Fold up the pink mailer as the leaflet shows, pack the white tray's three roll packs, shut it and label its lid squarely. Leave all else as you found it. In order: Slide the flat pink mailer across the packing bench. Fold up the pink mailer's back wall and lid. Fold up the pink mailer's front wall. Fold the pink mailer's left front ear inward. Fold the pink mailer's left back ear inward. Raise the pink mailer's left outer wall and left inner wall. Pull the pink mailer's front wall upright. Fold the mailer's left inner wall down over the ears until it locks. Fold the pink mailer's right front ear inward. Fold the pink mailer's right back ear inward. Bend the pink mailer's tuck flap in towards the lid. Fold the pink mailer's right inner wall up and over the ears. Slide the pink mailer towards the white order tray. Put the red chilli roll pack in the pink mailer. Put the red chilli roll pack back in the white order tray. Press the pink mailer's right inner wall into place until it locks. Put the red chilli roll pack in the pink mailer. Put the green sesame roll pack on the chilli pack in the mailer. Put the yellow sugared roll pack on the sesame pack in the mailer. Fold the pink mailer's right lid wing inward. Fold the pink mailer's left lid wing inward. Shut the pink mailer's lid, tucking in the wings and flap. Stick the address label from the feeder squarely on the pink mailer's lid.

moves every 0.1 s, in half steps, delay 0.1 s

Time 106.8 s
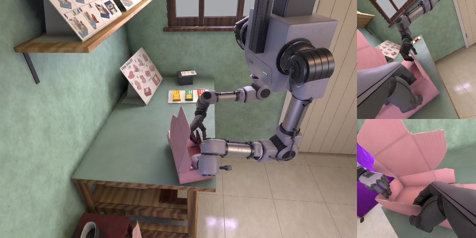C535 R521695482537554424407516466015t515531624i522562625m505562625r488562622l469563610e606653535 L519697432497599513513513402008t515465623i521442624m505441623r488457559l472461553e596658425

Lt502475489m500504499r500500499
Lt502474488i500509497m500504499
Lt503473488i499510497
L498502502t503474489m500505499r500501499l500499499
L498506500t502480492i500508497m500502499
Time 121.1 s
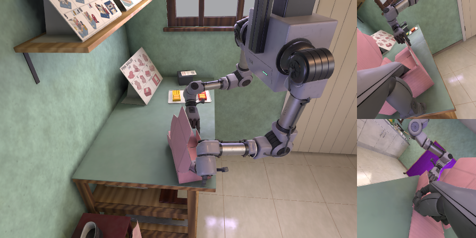C535 R512706516493596472516474405000t532578594i526606624m505540564r489537559l473536554e586651566 L517706430500600502517502401044t515483624i523423626m505424625r487423622l466423609e593658431

R448506442494500481500i500504497
R468506426494500481500i501505496
R490506423496498483500 Li499509500
R510506423496496483500i501504495 Lm500496502
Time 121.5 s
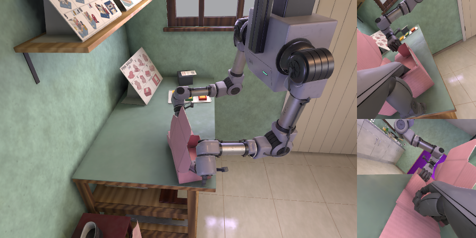C535 R501707505506594468513467407000t532578594i526608624m505540564r489537559l473536554e570656551 L517706430500600502517502401043t515483624i523424625m505425625r487423622l466423609e593658431

R534506429496494483500 Lm500495502
R554504441497492486500i500504497
R552502461499492490500i501507497
R532502481i501507497 Li499510499
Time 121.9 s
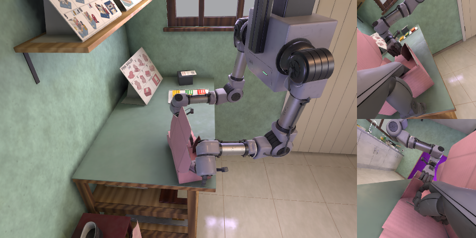C535 R507708491518592466513463408000t532578594i527610619m505540564r489537559l473536554e570658537 L517706430500600502517502401044t515483624i523423626m505424625r487423622l466423609e593658431

Ri500500501
hold
Ri500496503 Li499510499
Ri500497502
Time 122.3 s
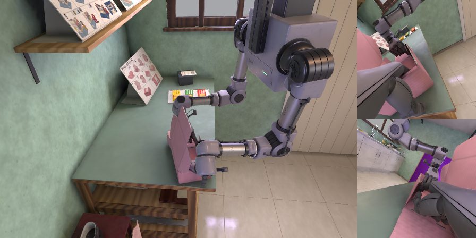C535 R511708488520592466514463408000t532578594i527614618m505540564r489537559l473536554e572658535 L517706430500600502517502401044t515483624i523423625m505424625r487423622l466423609e593658431

Ri500497502
Ri500500501
Ri500498501 Lm500495502
hold
Ri500498501 Li499511499m500494502
